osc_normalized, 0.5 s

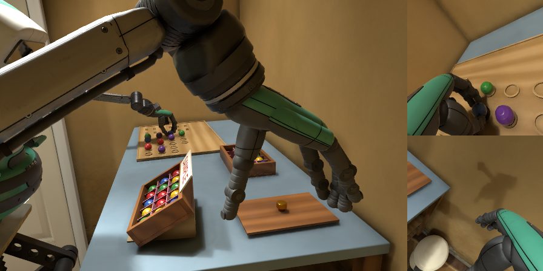R 520 -377 216, 0 0 -100, 100 0 0, 96, tips 15 -12 123, 21 106 124, 4 106 125, -13 107 122, -28 104 102. L 504 645 35, 20 12 -97, -80 -55 -23, 22, tips 15 -29 124, 24 -66 125, 7 -66 125, -10 -40 63, -21 -39 57. Base. Camera 379 -637 377, 21 94 -28, 97 -23 -5

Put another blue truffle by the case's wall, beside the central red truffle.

[0.000, 0.000, 0.000, 0.000, 0.000, 0.000, -1.00, 0.000, 0.000, 0.000, 0.000, 0.000, 0.000, 0.000, 0.000, 0.000, 0.000, 0.000, 0.000, 0.000, 0.000, 0.000, 0.107, -0.287, 0.290, 0.006, 0.009, 0.183, 0.86, 0.000, 0.000, 0.000, 0.000, 0.000, 0.000, 0.000, 0.000, 0.000, 0.000, 0.001, -0.016, -0.001, -0.007, -0.014, 0.000, 0.000, 0.000]
